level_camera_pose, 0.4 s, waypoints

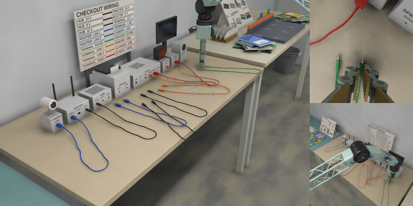R 278 742 1911, 0 100 0, 16 0 99, 7. Base. Camera 1567, 0 47 88, 100 1 0
R570685728500600500516500599007 B500500500

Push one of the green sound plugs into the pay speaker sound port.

R563676734500600500534500594000
